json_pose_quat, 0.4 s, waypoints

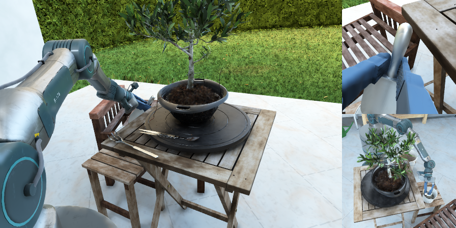R 818 -345 686, 34 -71 -62, -94 -21 -28, 16. Camera -247 -186 1179, 87 -23 -45, -28 -96 -5
{"arm": {"position": [0.818, -0.345, 0.686], "rotation": [0.162, 0.663, -0.608, 0.407], "gripper": 0.016}}

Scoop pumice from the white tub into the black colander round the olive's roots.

{"arm": {"position": [0.823, -0.353, 0.688], "rotation": [0.171, 0.670, -0.589, 0.419], "gripper": 0.001}}
